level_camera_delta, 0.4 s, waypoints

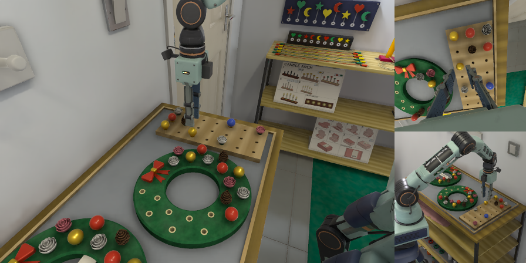R -10 372 585, 0 100 1, 31 -1 95, 35. Base. Camera 471, 1 59 81, 100 -1 0

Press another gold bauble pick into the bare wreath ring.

R499543499 B500500500
